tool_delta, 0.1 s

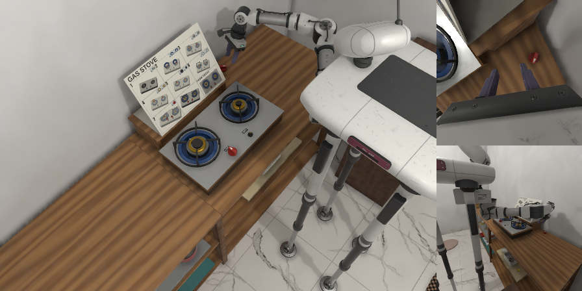R -13 1311 1319, -26 95 -16, -47 2 88, 46. Base. Camera 2263, -5 85 53, 100 6 0

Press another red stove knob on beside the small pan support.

R486538535489504526500 B500500500
